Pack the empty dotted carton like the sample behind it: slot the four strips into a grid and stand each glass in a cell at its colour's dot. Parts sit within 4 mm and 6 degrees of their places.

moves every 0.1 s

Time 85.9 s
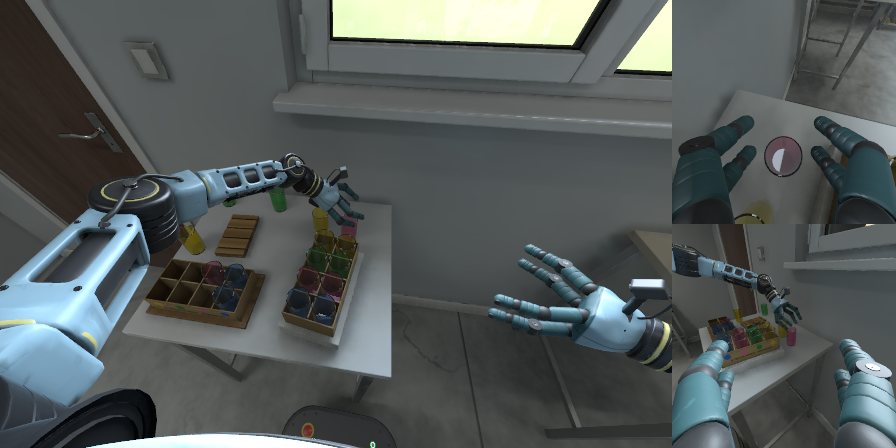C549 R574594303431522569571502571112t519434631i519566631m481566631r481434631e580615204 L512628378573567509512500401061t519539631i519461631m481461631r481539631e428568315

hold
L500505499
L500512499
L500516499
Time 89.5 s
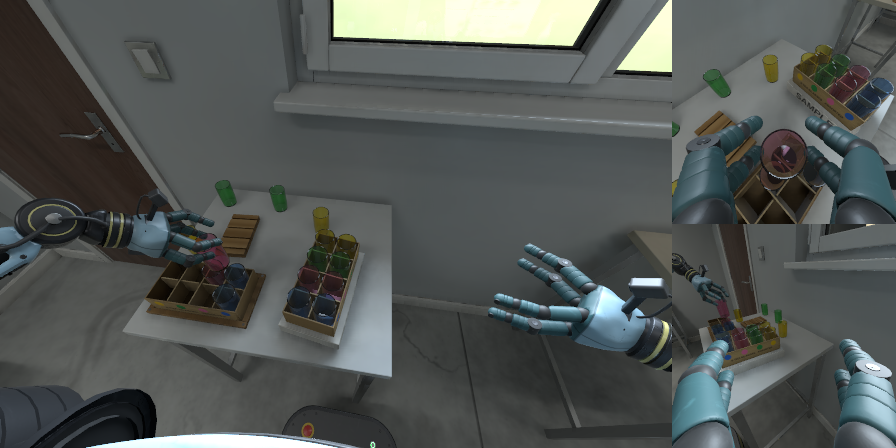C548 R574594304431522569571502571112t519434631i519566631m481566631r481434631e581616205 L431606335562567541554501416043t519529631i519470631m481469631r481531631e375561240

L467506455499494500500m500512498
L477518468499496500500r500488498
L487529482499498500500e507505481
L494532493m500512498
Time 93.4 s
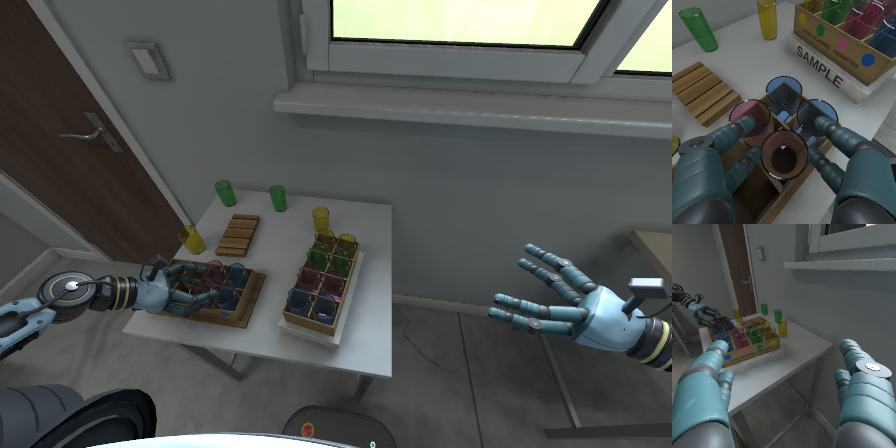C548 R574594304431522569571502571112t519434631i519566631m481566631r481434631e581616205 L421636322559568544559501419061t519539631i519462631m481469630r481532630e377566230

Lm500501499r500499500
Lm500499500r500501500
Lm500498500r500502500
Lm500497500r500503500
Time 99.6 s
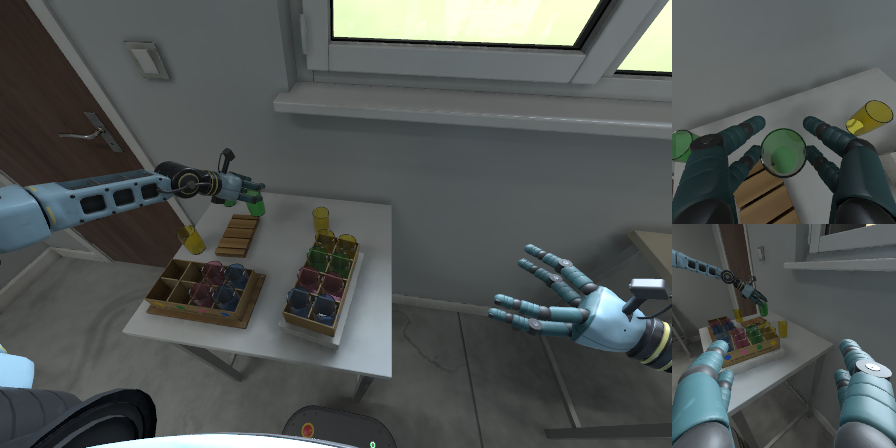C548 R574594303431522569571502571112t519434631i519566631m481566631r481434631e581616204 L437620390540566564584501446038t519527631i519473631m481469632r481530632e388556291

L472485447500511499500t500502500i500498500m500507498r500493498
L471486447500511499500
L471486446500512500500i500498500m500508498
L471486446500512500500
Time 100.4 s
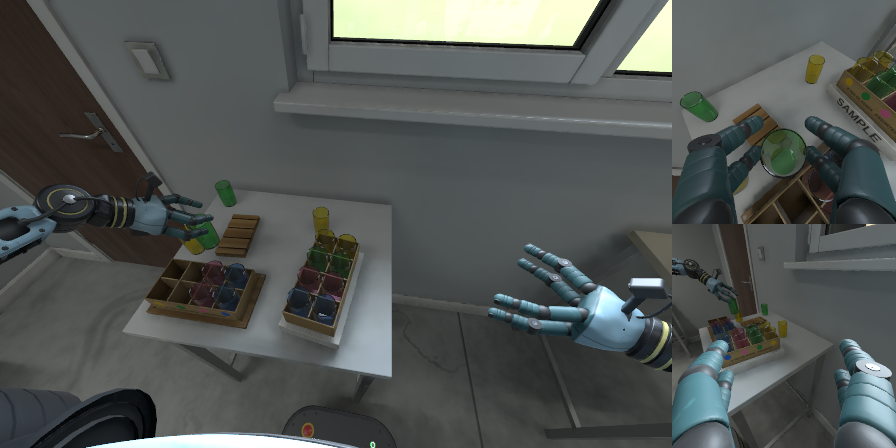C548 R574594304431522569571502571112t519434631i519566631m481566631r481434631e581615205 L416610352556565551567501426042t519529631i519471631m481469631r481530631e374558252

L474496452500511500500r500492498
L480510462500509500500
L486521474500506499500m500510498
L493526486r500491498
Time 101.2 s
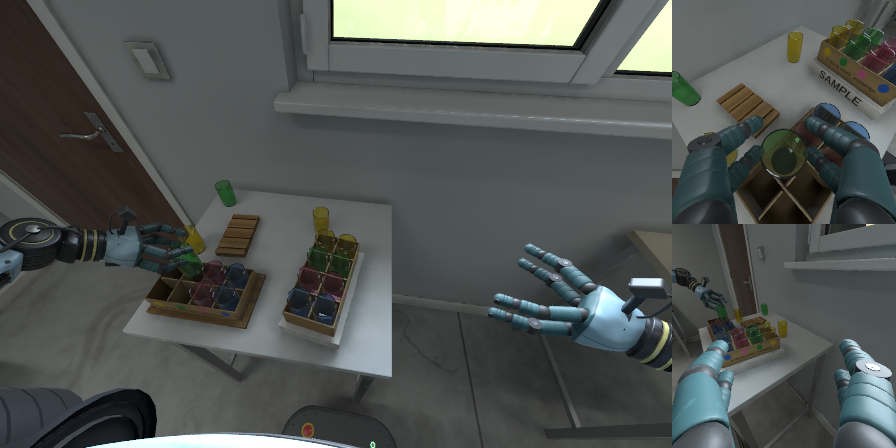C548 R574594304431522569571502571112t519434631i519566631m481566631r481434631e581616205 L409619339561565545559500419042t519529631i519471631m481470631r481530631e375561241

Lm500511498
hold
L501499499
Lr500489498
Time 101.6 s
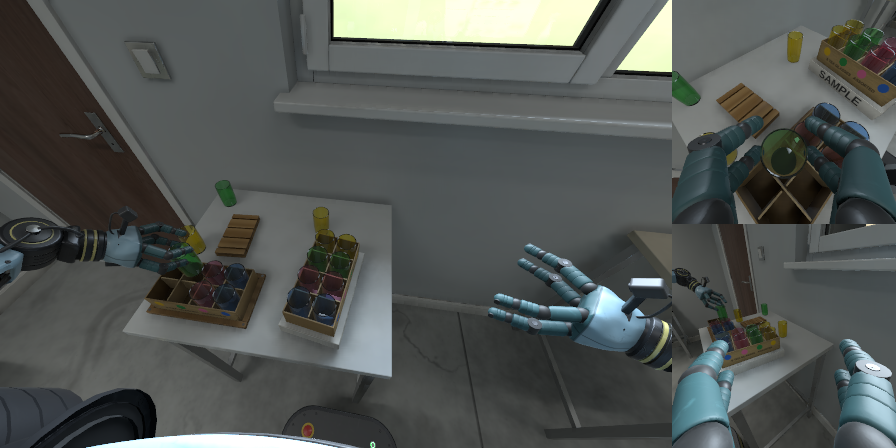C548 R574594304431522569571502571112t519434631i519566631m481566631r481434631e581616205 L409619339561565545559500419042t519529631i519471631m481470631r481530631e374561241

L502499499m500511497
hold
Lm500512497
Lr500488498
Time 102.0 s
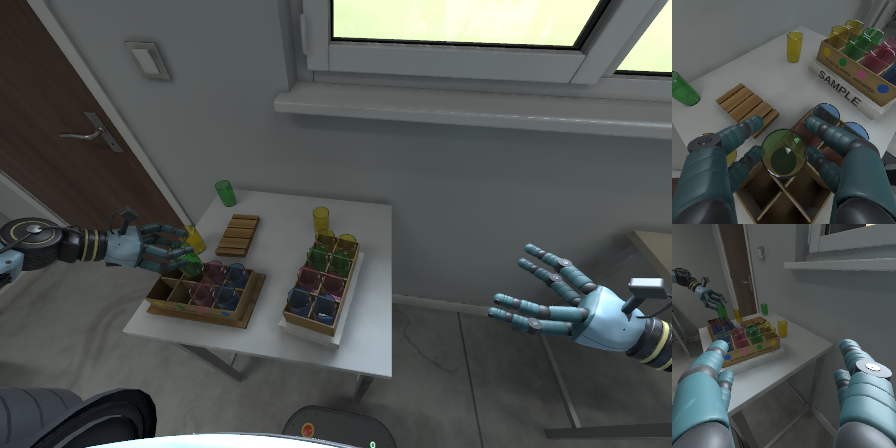C548 R574594304431522569571502571112t519434631i519566631m481566631r481434631e581616205 L409619339561565545559500419042t519529631i519471631m481470631r481531631e375561241

hold
hold
L500502500
L499506499500500499500r500487498
L499512499
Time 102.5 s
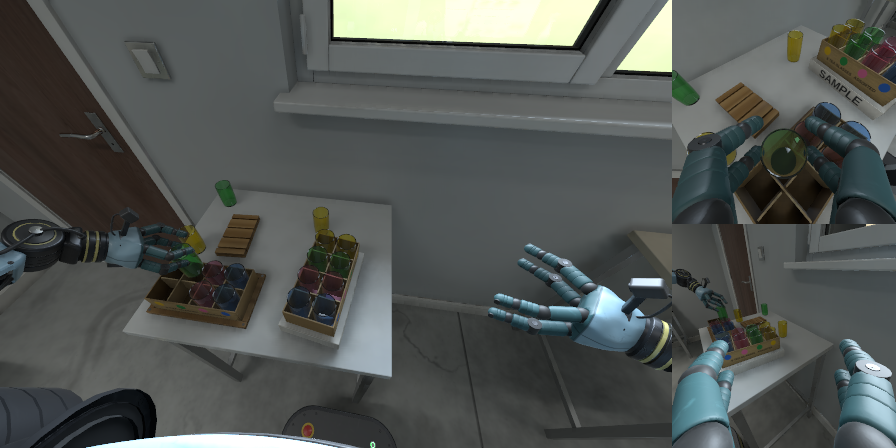C548 R574594304431522569571502571112t519434631i519566631m481566631r481434631e581616205 L409621339562565545559500419042t519529631i519471631m481470631r481530631e374561241

L500518499m500512498
L500522499r500487497
L500525499e500506507
L500525499m500513498e501512505
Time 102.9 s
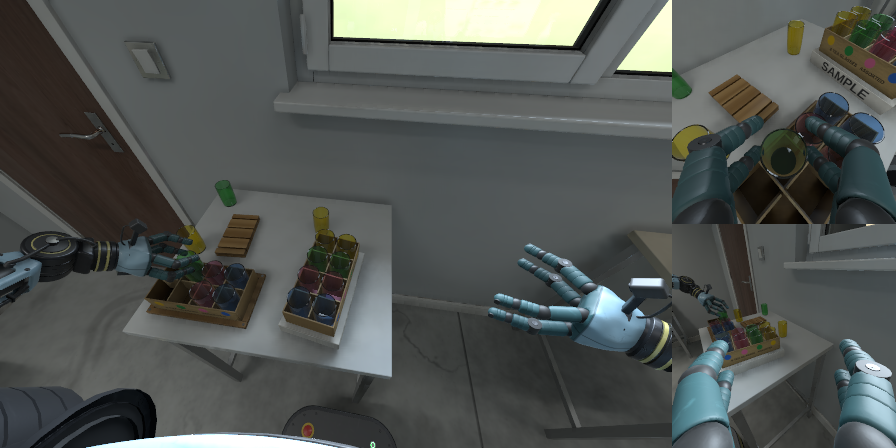C548 R574594304431522569571502571112t519434631i519566631m481566631r481434631e581615205 L409629339562564545559499419042t519529631i519471631m481470631r481530631e374562244

L500523499r500487497e502517503
L500518499r500487497e503518500
L501513499m500514497e502513500
Le501507500
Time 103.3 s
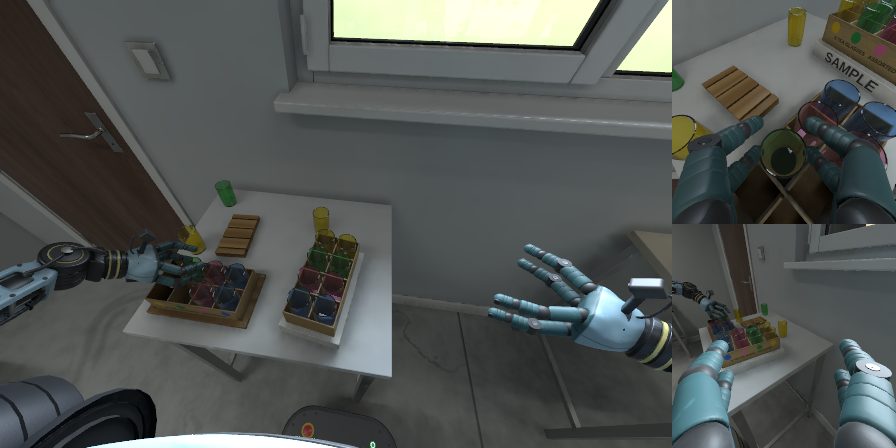C548 R574594304431522569571502571112t519434631i519566631m481566631r481434631e581615205 L409635339562564545559499419042t519529631i519471631m481470631r481530631e375568245

hold
Lm500514497r500486497
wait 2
Lt500510501i500490500m500504499r500496499
Lm500502499r500498499
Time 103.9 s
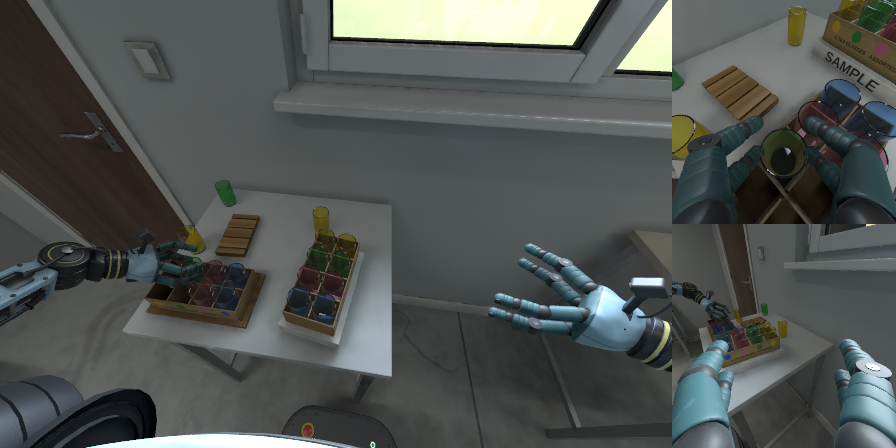C548 R574594304431522569571502571112t519434631i519566631m481566631r481434631e581616205 L409635339562564545559500419045t519531631i519470631m481470631r481530631e375568245

Lt500508500m500501499r500500499
Lm500500499r500501499
Lm500498499r500502499
Lm500497500r500503500
Lm500496500r500504500
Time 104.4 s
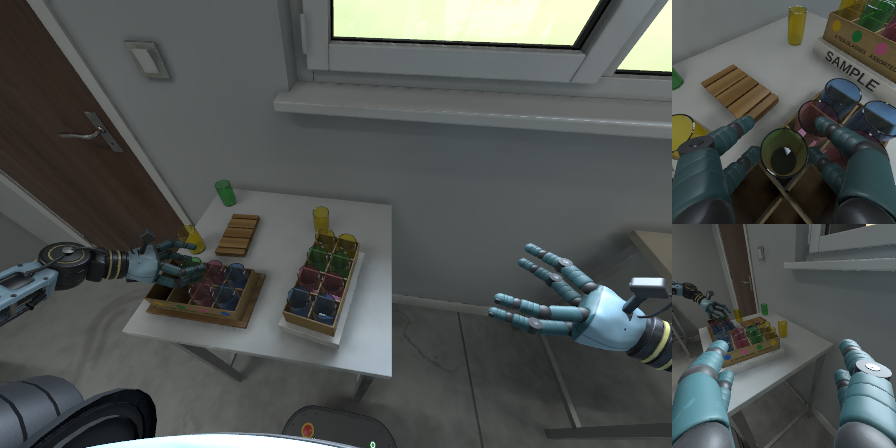C548 R574594304431522569571502571112t519434631i519566631m481566631r481434631e581615205 L409636339562565545559499419061t519539631i519461631m481466630r481534630e375568245

Lm500494501r500505501
Lr500505501
hold
Lm500498500
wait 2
L501487499
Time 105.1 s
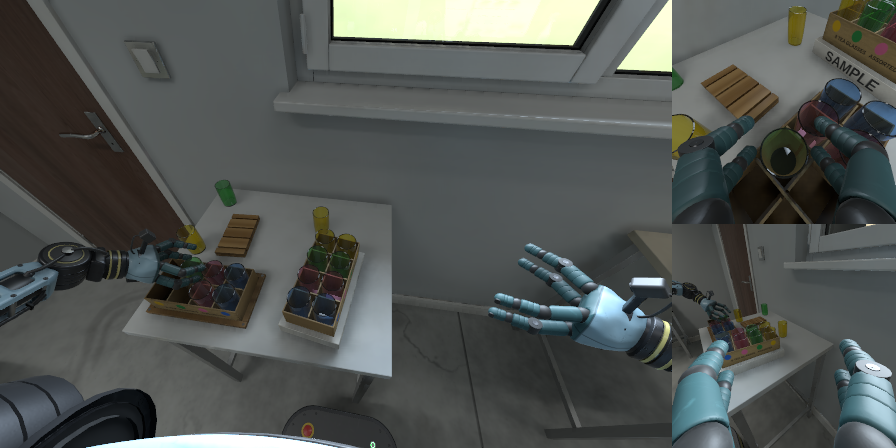C548 R574594304431522569571502571112t519434631i519566631m481566631r481434631e581616205 L409636339562565545559499419061t519539631i519461631m481461631r481539631e375568245

L499475501500499500500
L493469513499496501500
L486472528498492503500
L479482544496488504500
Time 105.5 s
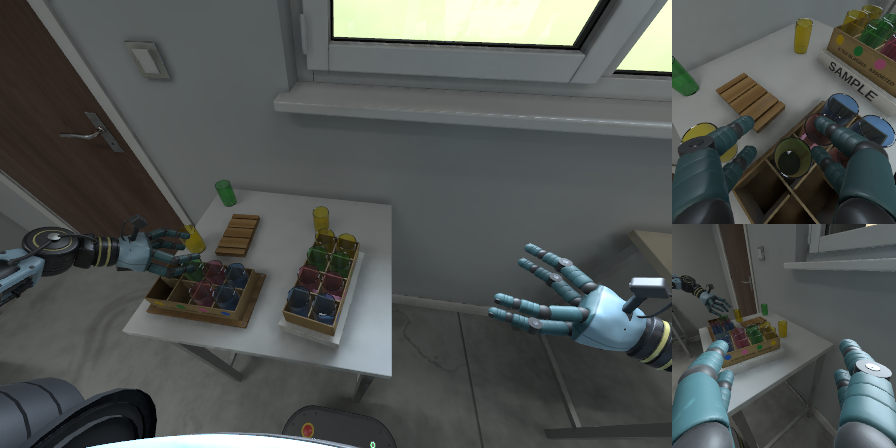C548 R574594304431522569571502571112t519434631i519566631m481566631r481434631e581616205 L407628342560565546561499421061t519539631i519461631m481461631r481539631e375566245

L475492552496486505500
L473498555496485506500
L475501552496486506500
L482506538497489505500
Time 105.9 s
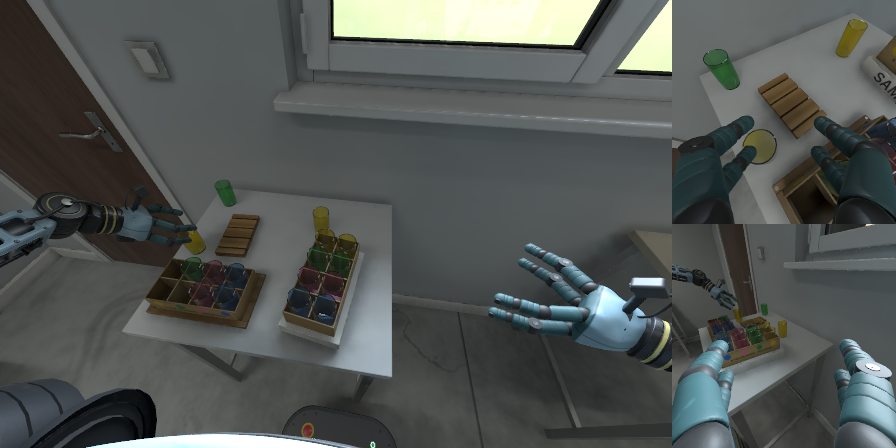C548 R574594304431522569571502571112t519434631i519566631m481566631r481434631e581615205 L397625362547572551575499434061t519539631i519461631m481461631r481539631e375559262

L489510523
L494509510500497502500
hold
hold
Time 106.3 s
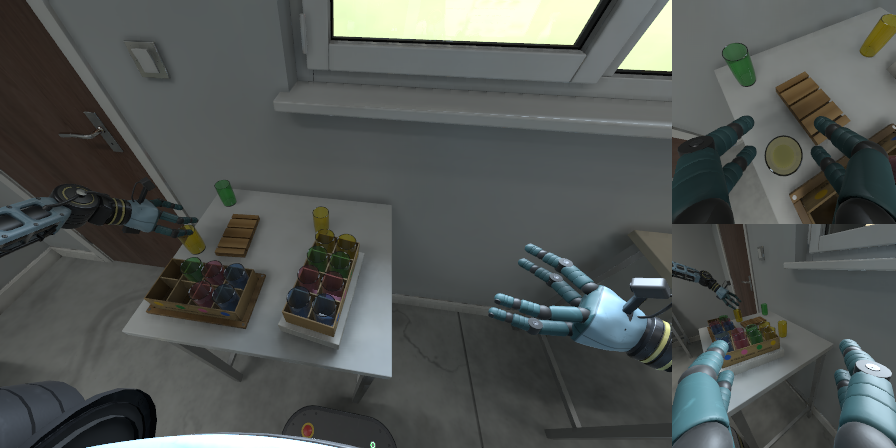C548 R574594303431522569571502571112t519434631i519566631m481566631r481434631e581615205 L393628369542574553578500438061t519539631i519461631m481461631r481539631e377557269

hold
L501499499
L501500499
L501506499500499500500
L501512498
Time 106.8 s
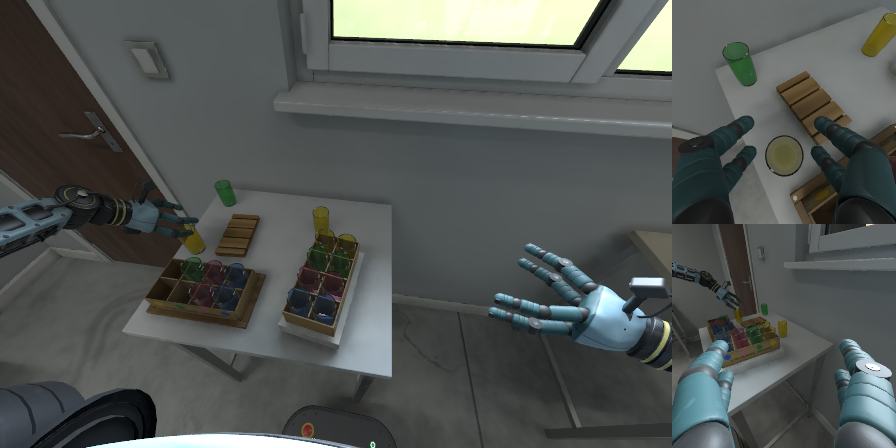C548 R574594304431522569571502571112t519434631i519566631m481566631r481434631e581615205 L393629369541574553579500438061t519539631i519461631m481461631r481539631e377557269

L501515498
L501516499500499501500t500494500i500506500m500506500r500494500
L501514499t500497500i500504500m500504500r500496500
L500512499t500488498i500519497m500519497r500481497
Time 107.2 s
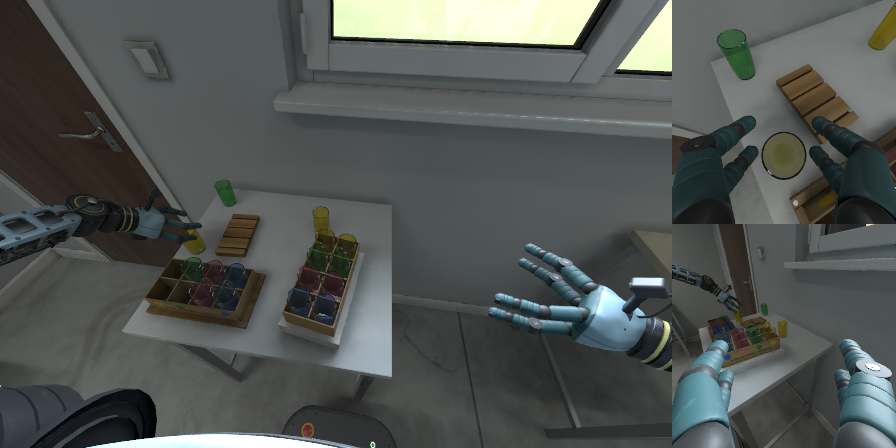C548 R574594304431522569571502571112t519434631i519566631m481566631r481434631e581615205 L394635369540574553579500439055t519535631i519464631m481464631r481536631e378558272

L500508498t500495500i500505500m500505500r500495500
L500503499t500495500i500505500m500500501r500499500
Lt500496500i500507499m500509499r500490498
Lt500485496i500523493m500526493r500474492
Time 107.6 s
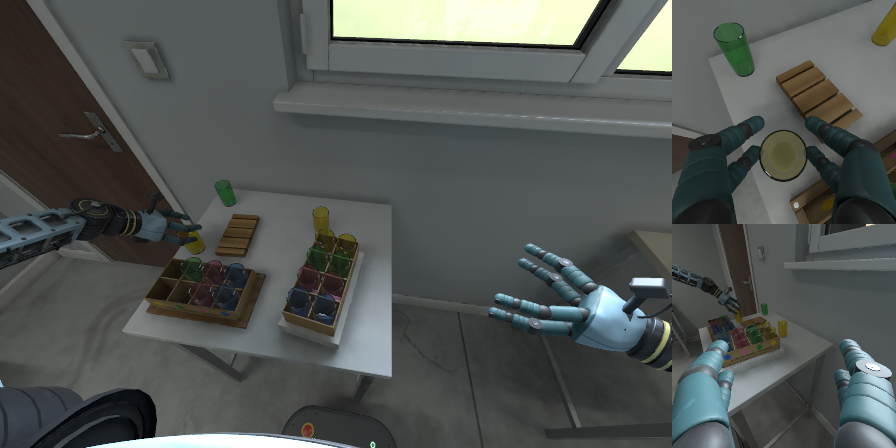C548 R574594304431522569571502571112t519434631i519566631m481566631r481434631e581616205 L394637369540574553579500439039t519528631i519473630m481468631r481531631e378558273

Lt500477492i500535485m500539484r500461484
Lt500485495i500524490m500533488r500467488
L501495499t500511504i500482506m500503501r500497501
L501484499t500517506
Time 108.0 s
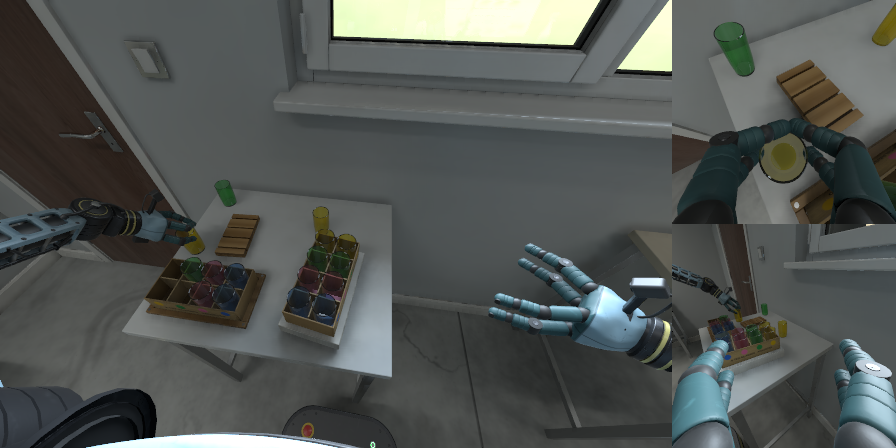C548 R574594304431522569571502571112t519434631i519566631m481566631r481434631e581615205 L394637369540574553579500439001t519513627i519496623m481470631r481530631e378558273

L502470496500501500500i500476508m500504500r500496501
L502456488500504499500m500506499
L502451475500507500500m500507499r500494499
L503457459500512500500m500508499r500493499e491506455
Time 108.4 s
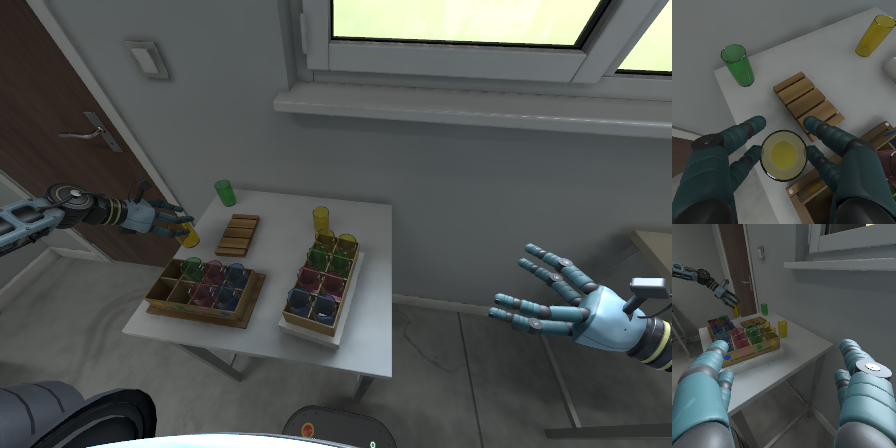C548 R574594303431522569571502571112t519434631i519566631m481566631r481434631e581615205 L394623365543574552577500436038t519527631i519473631m481469632r481531632e375558263

L504470447500515500500r500492499e493505453
L504482443500518500500m500509498r500491498e497506456
L504493448500517500500t500502500i500498500m500507498r500493498e500510462
L504505465500512499500r500492498
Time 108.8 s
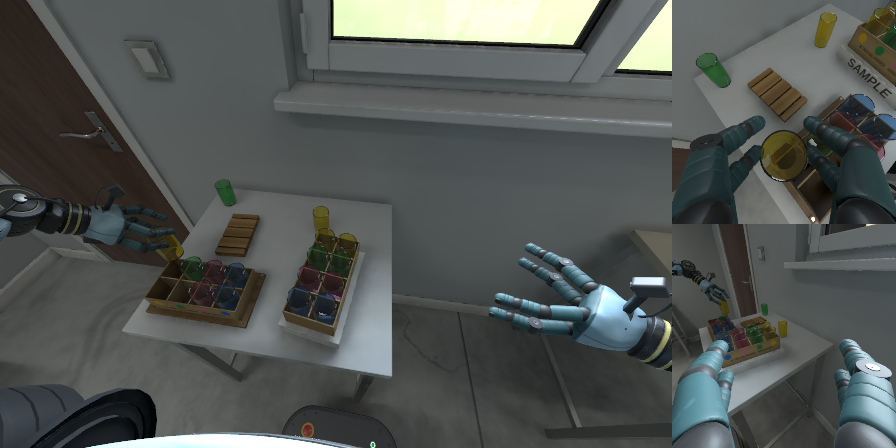C548 R574593304431522569571502571112t519434631i519566631m481566631r481434631e581615205 L395615346551575543564502423039t519528631i519473631m481469632r481531632e374561247

L503514481m500508498
L502512492
Lr500491498
hold
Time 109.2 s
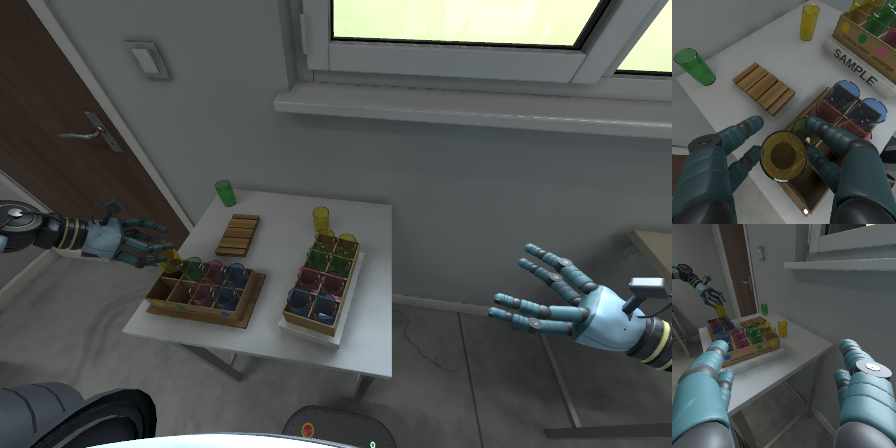C548 R574594304431522569571502571112t519434631i519566631m481566631r481434631e581615205 L396619341554574540560501420042t519529631i519471631m481469631r481531631e374562244

Lm500509499
Lr500491498
hold
Lm500510498r500490498
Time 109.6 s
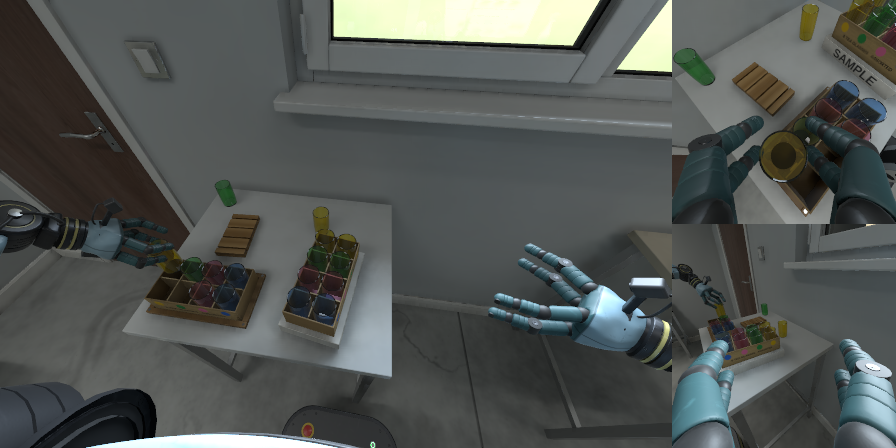C548 R574594304431522569571502571112t519434631i519566631m481566631r481434631e581616205 L396619341554574540559501420042t519529631i519471631m481469631r481531631e374562245

L500501499500500501500
L499504499499500501500m500511498
L499509499
L500514499m500511498r500489498
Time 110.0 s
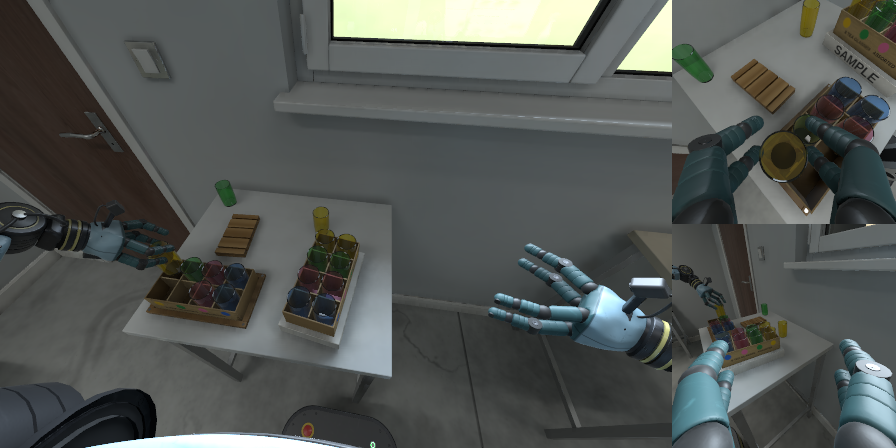C548 R574594304431522569571502571112t519434631i519566631m481566631r481434631e581616205 L395622341553575539559500420042t519529631i519471631m481469631r481531631e374562245

L500520499m500512498
L501523499
L500525499500500501500
L500525498
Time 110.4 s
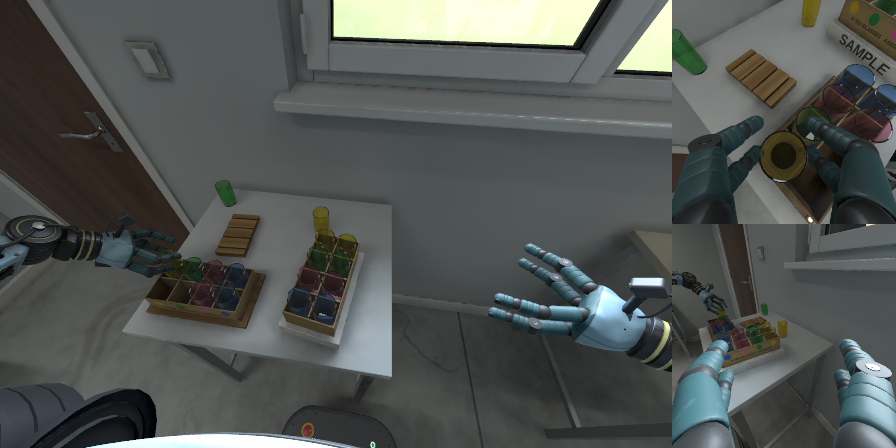C548 R574594304431522569571502571112t519434631i519566631m481566631r481434631e581616205 L395631341553575539559500419042t519529631i519471631m481469631r481531631e374562248

L500521498m500513497r500488497
L500516498
L501509499
Lm500513497
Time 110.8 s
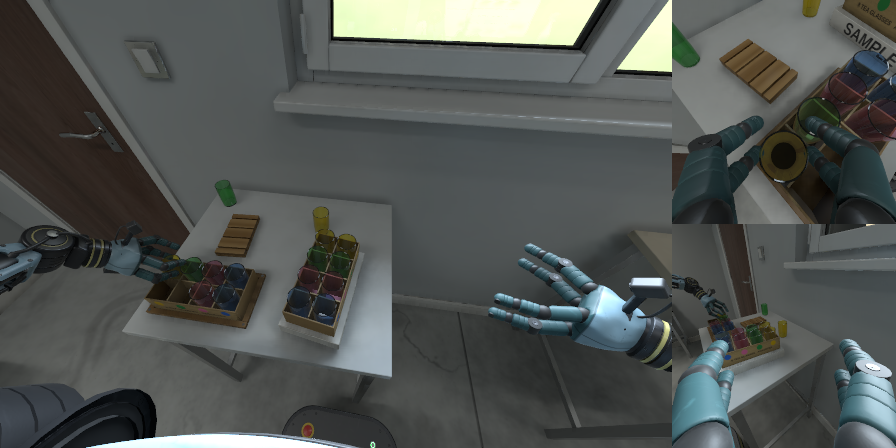C548 R574594304431522569571502571112t519434631i519566631m481566631r481434631e581616205 L395636341553575539559501419042t519529631i519471631m481470631r481531631e374562251

Lr500487498
Lm500513497
hold
Lm500514497r500486498
Lt500510500i500490500m500503499r500497499
Lm500501499r500498499
Lt500508500m500500499r500500499
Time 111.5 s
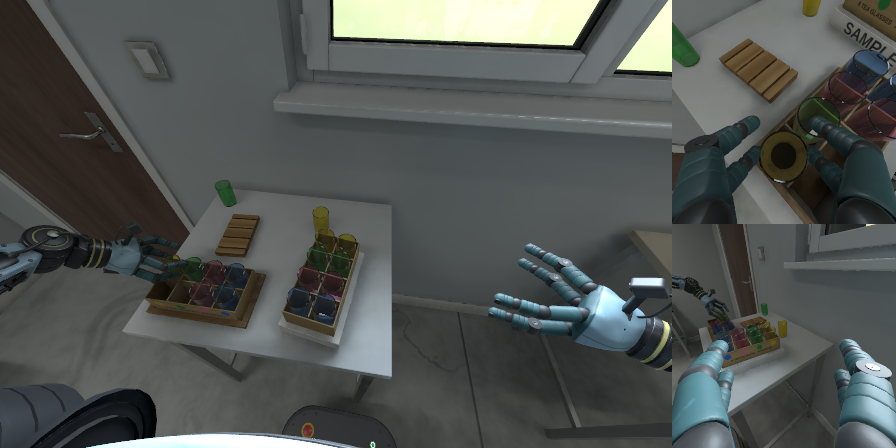C548 R574594304431522569571502571112t519434631i519566631m481566631r481434631e581616205 L395636341553575539559501419055t519536631i519465631m481469631r481531631e374562251

Lm500499500r500501500
Lm500498500r500502500
Lm500497500r500503500
Lm500496500r500504500
Lm500495501r500505501
Lm500495501r500505501
hold
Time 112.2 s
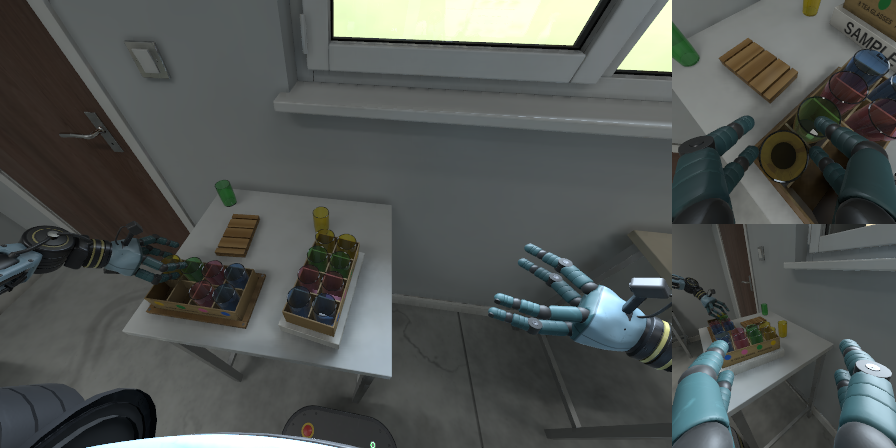C548 R574594304431522569571502571112t519434631i519566631m481566631r481434631e581615205 L395636341553575539559500419061t519539631i519462631m481462631r481538631e374562251

Lm500498500r500502500
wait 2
L501488500
L501476503500499500500
L502469514501494499500
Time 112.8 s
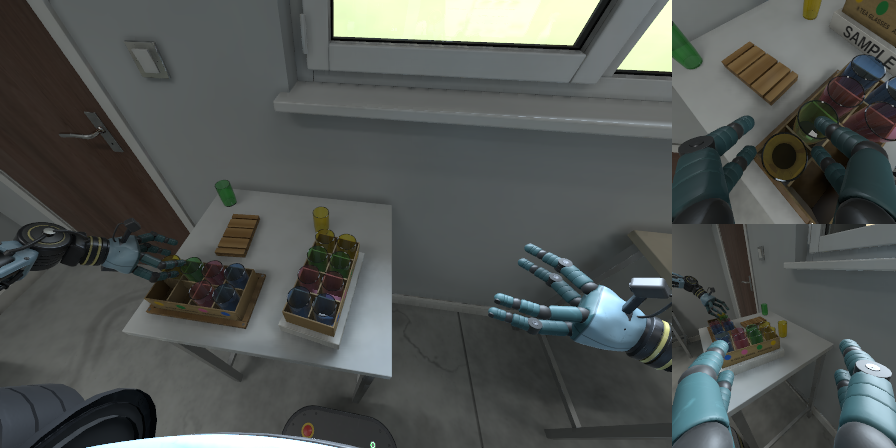C548 R574594304431522569571502571112t519434631i519566631m481566631r481434631e581615205 L395633342553575539560500420061t519539631i519462631m481461631r481539631e374562249

L504471528502489499500
L506480542503484499500
L506490550503481499500
L506497553503479499500
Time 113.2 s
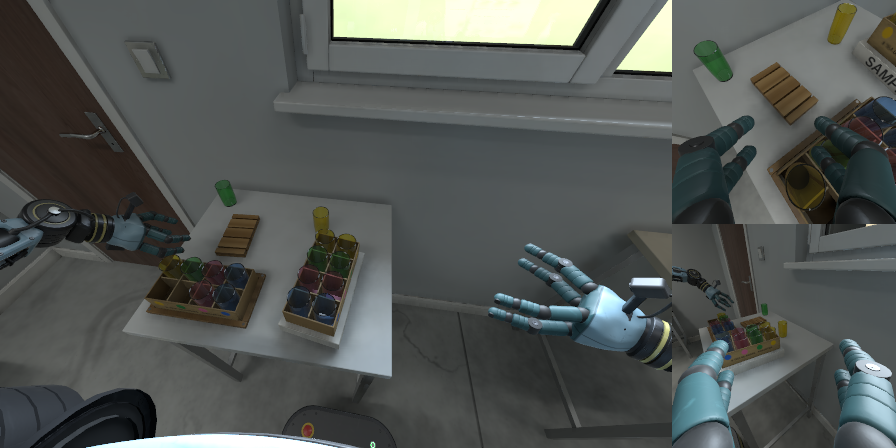C548 R574594304431522569571502571112t519434631i519566631m481566631r481434631e581616205 L396625355546574550573501431061t519539631i519461631m481461631r481539631e374560255

L506499553503478499500
L506499553504478499500
L506498553504478499500
L506499554504478499500
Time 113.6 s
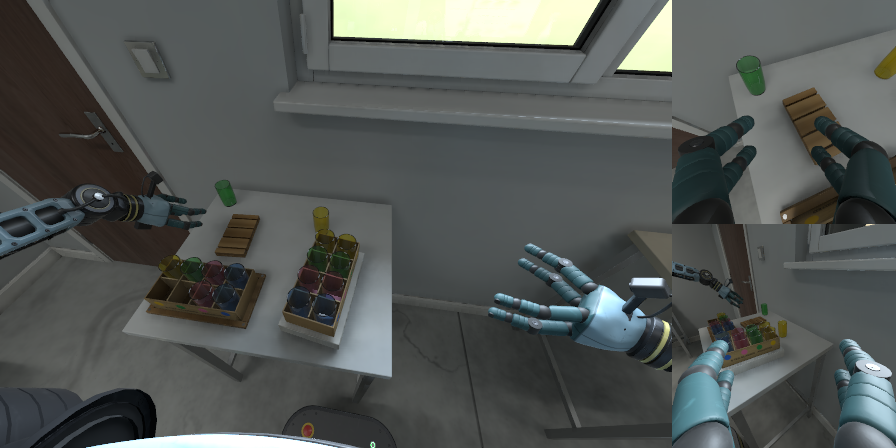C548 R574594304431522569571502571112t519434631i519566631m481566631r481434631e581615205 L398625375532571563588502453061t519539631i519461631m481461631r481539631e377558269

L507499554504478499500
L507499554504478499500
L506499554504478500500
Re501500500 L506498555504478500500e533500548
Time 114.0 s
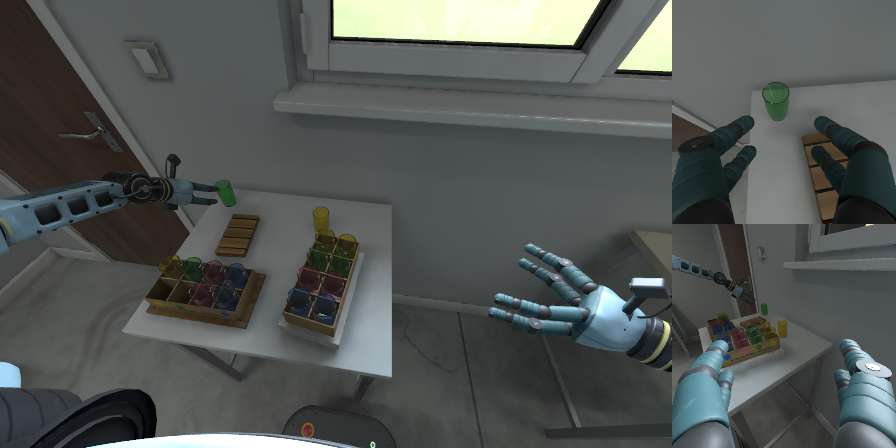C548 R574594303431522569571502571112t519434631i519566631m481566631r481434631e581615205 L400625395515568571598501479061t519539631i519461631m481461631r481539631e385556286

L506497555504479500500
L506498553504479500500
L505499548504481500500
L504504535504486500500
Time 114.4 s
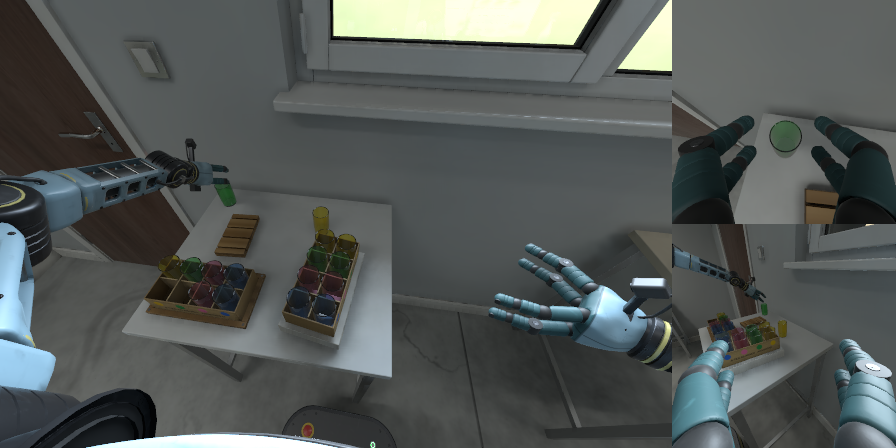C549 R574594303431522569571502571112t519434631i519566631m481566631r481434631e581615204 L402625414497566575600500504061t519539631i519461631m481461631r481539631e399558302

L502508521503491500500
L500507509
hold
L499501500
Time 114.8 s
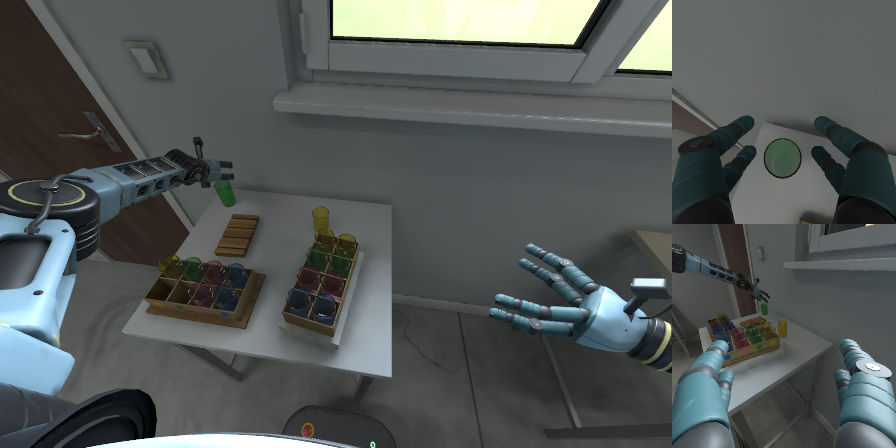C549 R574594303431522569571502571112t519434631i519566631m481566631r481434631e581615204 L402627420491564576599500511061t519539631i519461631m481461631r481539631e407562307

hold
hold
L500506499500499500500
L500513498
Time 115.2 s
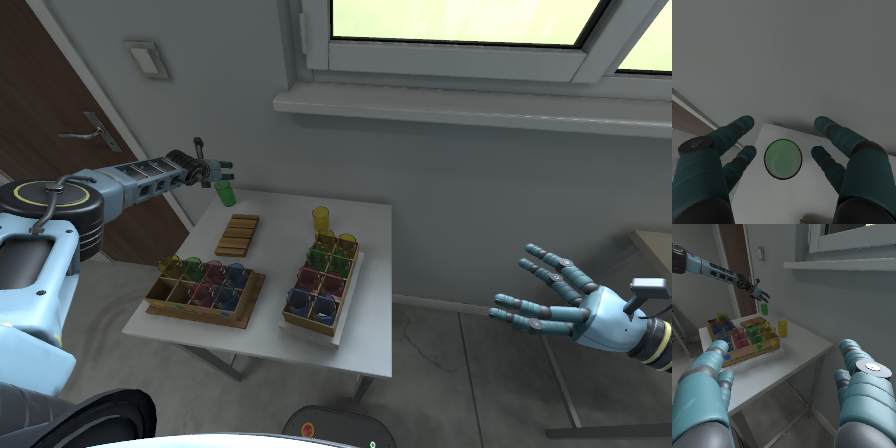C549 R574594303431522569571502571112t519434631i519566631m481566631r481434631e581615204 L402628420491564576599500512061t519539631i519461631m481461631r481539631e408563307

L500517498499499500500
L500516499t500494500i500506500m500506500r500494500
L500515499t500497500i500504500m500504500r500496500
L500512499t500488498i500519497m500519497r500481497
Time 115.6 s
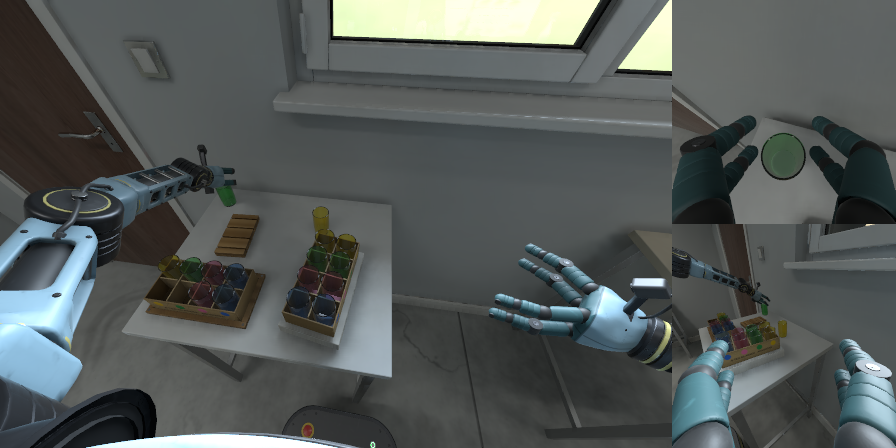C549 R574594303431522569571502571112t519434631i519566631m481566631r481434631e581615204 L402634420490565576599500513055t519536631i519464631m481464631r481536631e411568308

L501508498t500495500i500505500m500505500r500495500
Lt500495500i500505500m500505500r500495500
L500501498t500497500i500505500m500508499r500492499
Lt500486496i500522493m500525493r500476493
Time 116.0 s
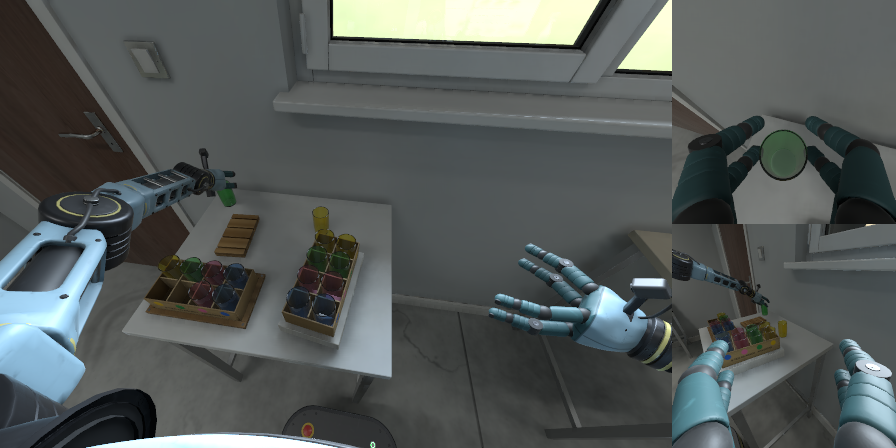C548 R574594303431522569571502571112t519434631i519566631m481566631r481434631e581615204 L402637420490565576599500513040t519529631i519473631m481469631r481531631e412570309

Lt500478492i500534485m500537485r500463485
L500497499t500485495i500524490m500531489r500468489
L501487498t500510503i500483505m500502500r500497500
L501475496t500516507m500503501
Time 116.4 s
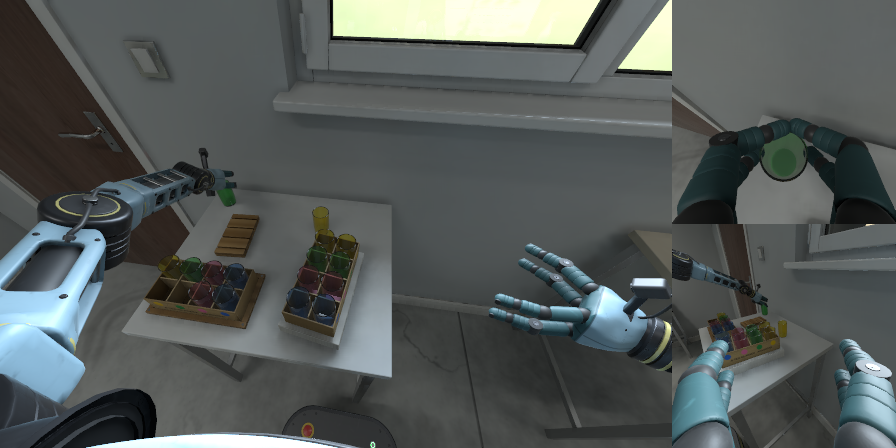C549 R574594303431522569571502571112t519434631i519566631m481566631r481434631e581615204 L402636420490565576599500513002t519514626i519496623m481470631r481530631e412569308

L500463487500503500500t500514505r500496500
L501458473500508500500m500505500r500494500
L501465457500513500500m500506500
L502476444500517500500m500507499r500493500
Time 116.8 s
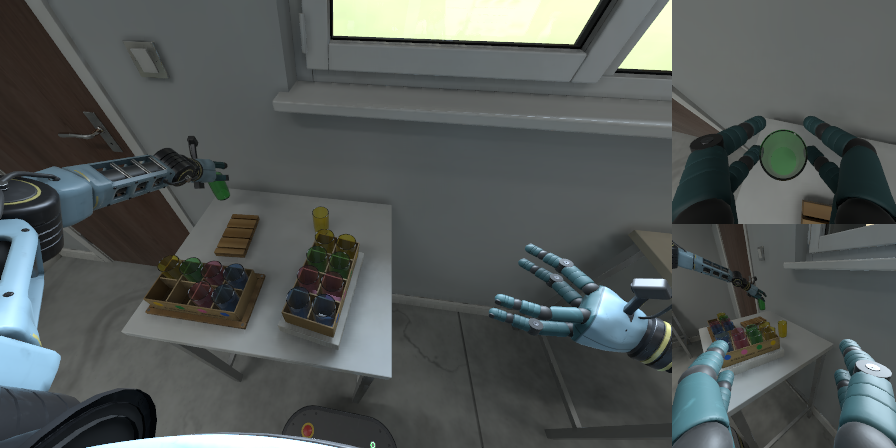C549 R574594303431522569571502571112t519434631i519566631m481566631r481434631e580615204 L402622413496564576600501505038t519528631i519473631m481469632r481531632e397557300

L503485437500519500500m500508499r500492499
L504488436500520499500
L505489436499521499500m500509498r500491498
L505489436499521499500t500501500i500498500m500508498r500492498
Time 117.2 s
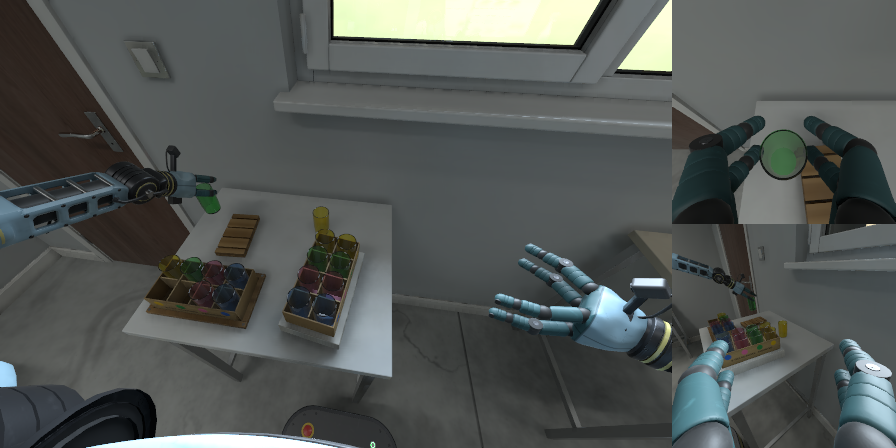C548 R574594303431522569571502571112t519434631i519566631m481566631r481434631e581615205 L403618391513564575598501482039t519528631i519473631m481469632r481531632e381555279

L505489436499521499500
L505488437500521499500m500508498
L505487438500521499500
L505488438500521500500r500491498
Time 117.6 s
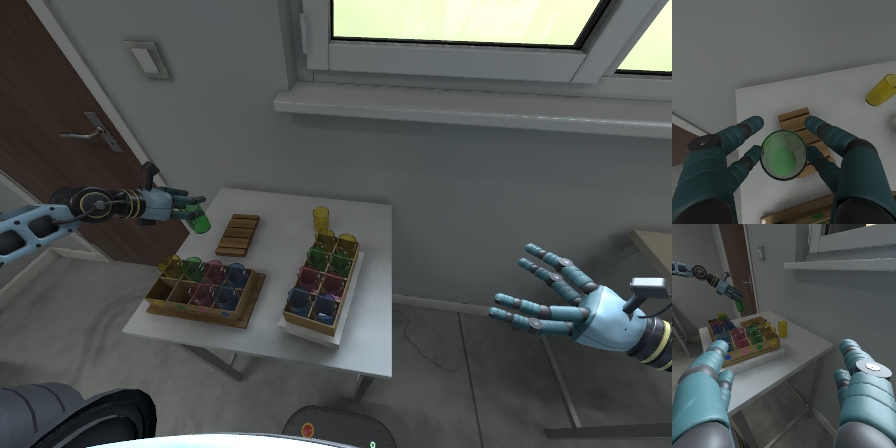C548 R574594304431522569571502571112t519434631i519566631m481566631r481434631e581615205 L404614368532565569591501458041t519529631i519471631m481469631r481531632e374560257

L504488437500522500500m500509498
L504488437500522499500e505519447
L504488437500522499500r500491498
L504489439500521499500r500490498
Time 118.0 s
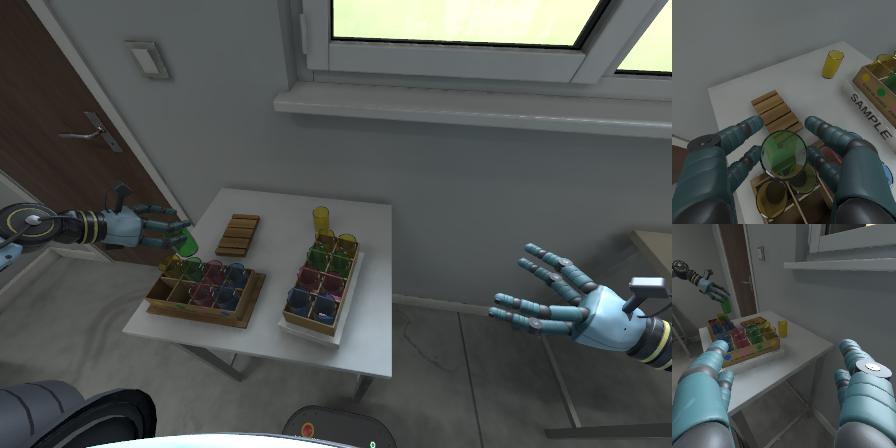C548 R574594304431522569571502571112t519434631i519566631m481566631r481434631e581615205 L406610346548565559577501436042t519529631i519471631m481470631r481531631e376566237

L504492441500520500500
L503497447500518500500m500510498e512509467
L503511462499514499500r500489498e509509479
L502524479e505508492
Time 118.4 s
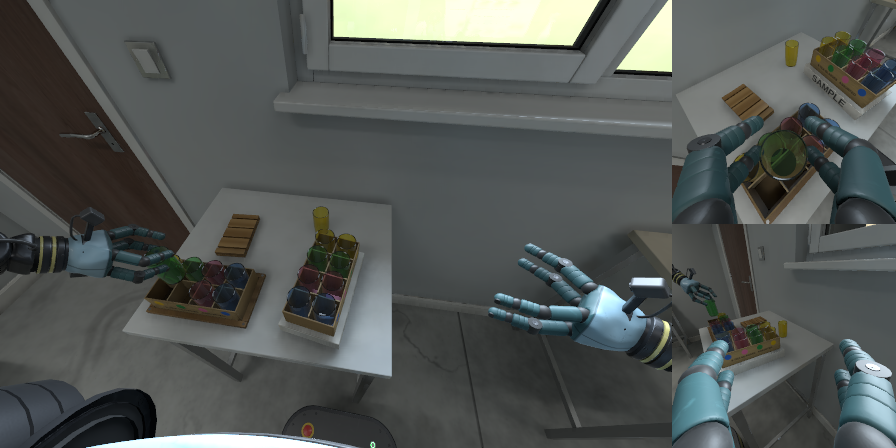C548 R574594304431522569571502571112t519434631i519566631m481566631r481434631e581615205 L407610327559565548562501421042t519529631i519471631m481470631r481531631e380569224

L501529492499504499500
L500526497m500511498
L500515499r500488498
L500506499
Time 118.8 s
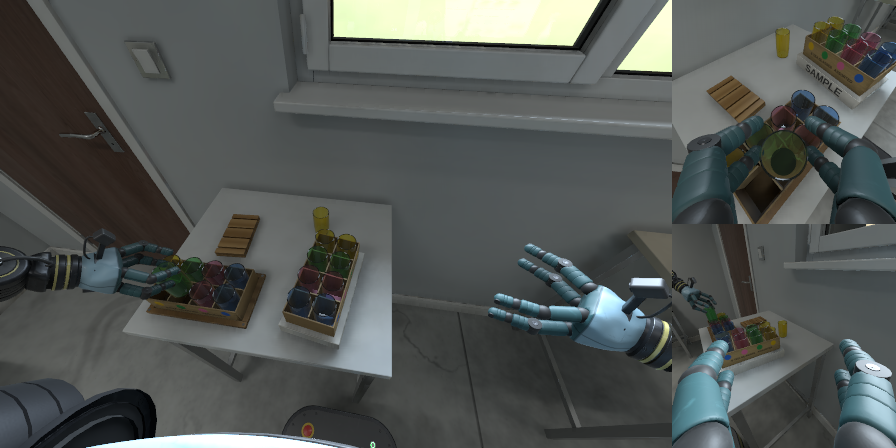C548 R574594304431522569571502571112t519434631i519566631m481566631r481434631e581615205 L407619324562564545559500419042t519529631i519471631m481470631r481531631e380571224

L500501499500500501500
Lr500488497
Lm500512498r500487497
hold
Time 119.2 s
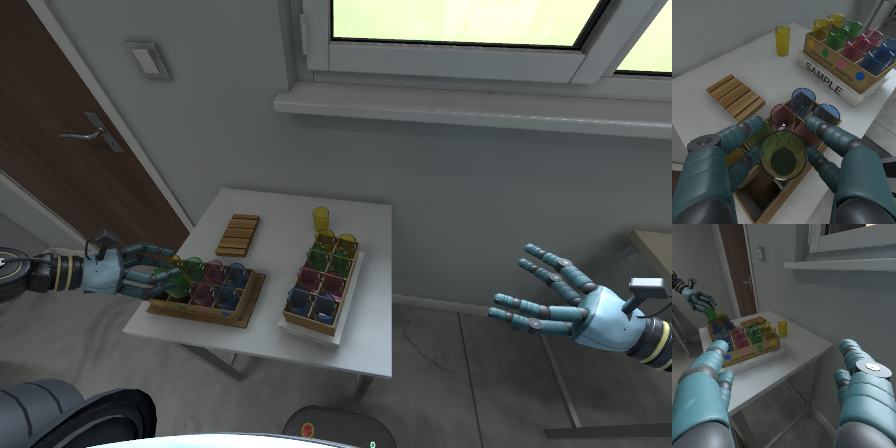C548 R574594304431522569571502571112t519434631i519566631m481566631r481434631e581615205 L407619325561565545559500419042t519529631i519471631m481469631r481530631e380571225

L500502499
L499505499
L499511499m500513497r500487497
L500517499
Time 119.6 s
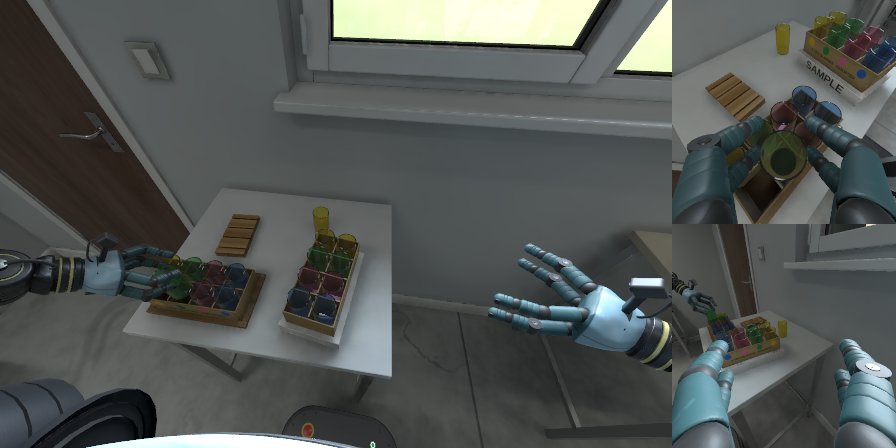C548 R574594304431522569571502571112t519434631i519566631m481566631r481434631e581615205 L407622324561565545559500419042t519529631i519471631m481469631r481530631e380571225

L501522499
L500525499r500486497
L500525499m500514497
L500524499e500507505
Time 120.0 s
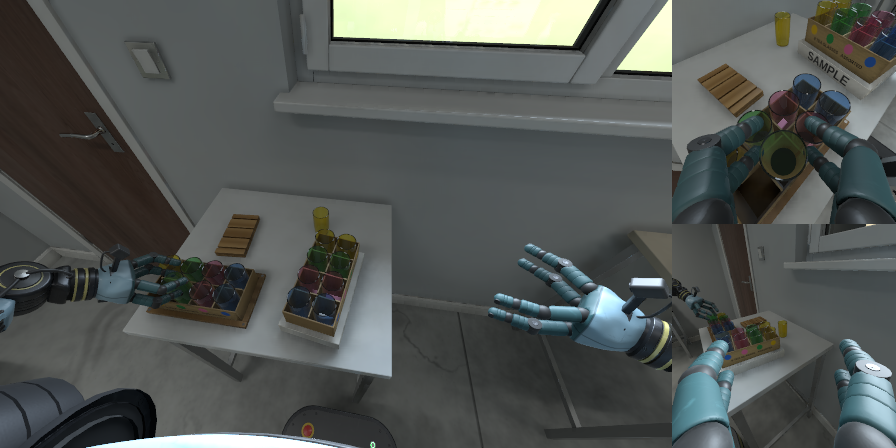C548 R574594304431522569571502571112t519434631i519566631m481566631r481434631e581615205 L407630324562565545559500419042t519529631i519471631m481470631r481530631e380572227

L501518499500500500500e500506504
L501513499e500504503
Le500502502
L500502500m500515497r500485497
